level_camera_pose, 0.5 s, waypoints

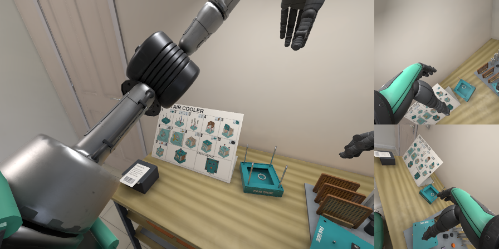R 365 232 204, -18 98 -2, -17 -1 99, 96, tips 15 -12 123, 21 106 124, 4 106 125, -13 107 122, -28 104 102. L 263 8 398, 0 100 0, -58 0 -81, 96, tips 15 12 123, 21 -106 124, 4 -106 125, -13 -107 122, -28 -104 102. Base. Head 36 26. Camera 573, -2 48 88, 100 4 0
R591558301482598498483499599096t500500500i500500500m500500500r500500500l500500500 L566502349500600500442500419096t500500500i500500500m500500500r500500500l500500500 B500500500 E500500

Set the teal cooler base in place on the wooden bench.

L565502350500600500442500419096 B566428584
